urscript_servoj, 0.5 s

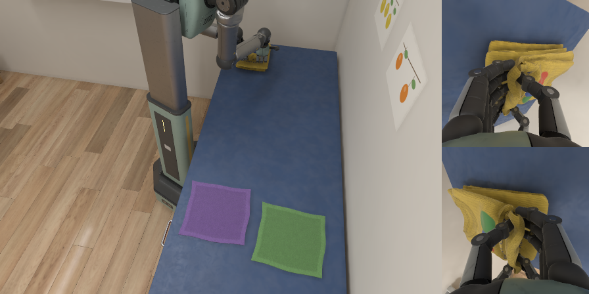R joints 4 -9 2 84 -7 -67 151, 567 -132 855, 36 19 -91, -78 -48 -40, 7, tips 0 -9 143, 23 9 145, 0 16 146, -23 11 146. L joints 22 8 -67 80 9 -73 -91, 512 -31 859, 45 6 -89, 75 51 42, 5, tips 0 9 143, 23 -10 145, 0 -14 147, -23 -9 145. Torso joints 939. Base. Camera -974 -963 2071, 52 38 -77, 60 -80 0
servoj([0.0650, -0.1621, 0.0413, 1.4702, -0.1151, -1.1626, 2.6436]) # right
rq_move(241) # right
set_thumb([0.000, -0.009, 0.143]) # right
set_index([0.023, 0.009, 0.145]) # right
set_middle([0.000, 0.016, 0.146]) # right
set_ring([-0.023, 0.011, 0.146]) # right
servoj([0.3899, 0.1348, -1.1615, 1.3907, 0.1610, -1.2813, -1.5949]) # left
rq_move(244) # left
set_thumb([0.000, 0.009, 0.143]) # left
set_index([0.023, -0.010, 0.145]) # left
set_middle([0.000, -0.014, 0.147]) # left
set_ring([-0.023, -0.009, 0.145]) # left
set_torso([0.939])
set_base([0.000, 0.000, 0.0000])

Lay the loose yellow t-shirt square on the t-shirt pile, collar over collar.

servoj([0.0240, -0.1635, 0.0777, 1.4999, -0.1908, -1.1277, 2.6736]) # right
rq_move(255) # right
set_thumb([0.000, 0.001, 0.138]) # right
set_index([0.023, 0.005, 0.143]) # right
set_middle([0.000, 0.008, 0.144]) # right
set_ring([-0.023, 0.006, 0.144]) # right
servoj([0.4127, 0.1411, -1.2550, 1.3887, 0.2184, -1.2833, -1.5645]) # left
rq_move(255) # left
set_thumb([0.000, -0.001, 0.139]) # left
set_index([0.023, -0.006, 0.144]) # left
set_middle([0.000, -0.005, 0.144]) # left
set_ring([-0.023, -0.004, 0.143]) # left
set_torso([0.938])
set_base([0.000, 0.000, 0.0002])
